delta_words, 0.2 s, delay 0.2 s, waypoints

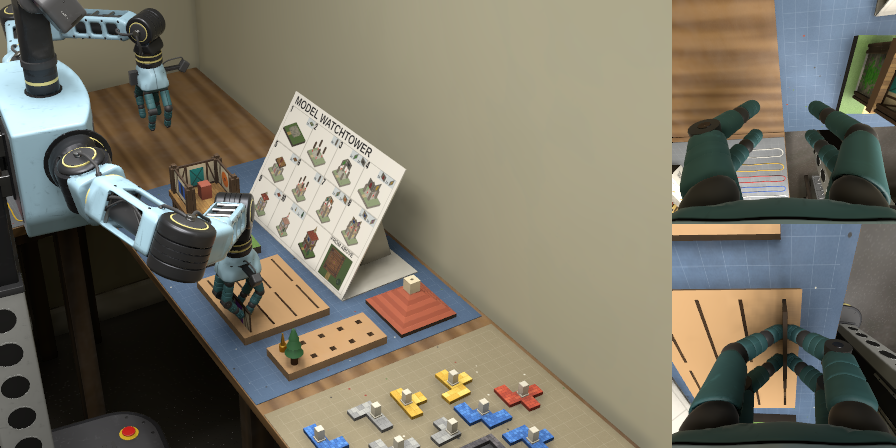R -186 1254 1649, 0 100 0, -86 0 -51, 0, tips 19 -6 131, 19 8 131, -19 7 131, -19 -6 130. L -416 1115 2183, 0 100 0, 45 0 -89, 50, tips 19 33 131, 19 -33 131, -19 -33 131, -19 33 131. Base. Camera 1305, 0 54 84, 100 0 0

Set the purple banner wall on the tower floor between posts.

R left 2 up 30 away 7 tipaway 0t500532477i500459463m500457461r500540464 L away 1 tipaway 0 open 1t500500501i500500500m500501500r500499500 B500500500
